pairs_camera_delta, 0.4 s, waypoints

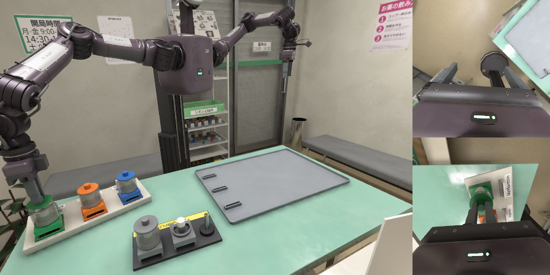R -460 161 540, 5 94 34, -46 -28 84, 17. L 435 -338 1064, 5 94 35, -52 32 -79, 110. Base. Camera 452, -5 -94 -35

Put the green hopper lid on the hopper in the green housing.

R: position x=+0 y=+9 z=+3 rotation rx=+0.2 ry=+0.0 rz=+0.3 grip=-8 | L: position x=+0 y=+0 z=-1 rotation rx=-0.1 ry=+0.0 rz=+0.0 | base forward=+0 left=+0 turn_left=+0.0
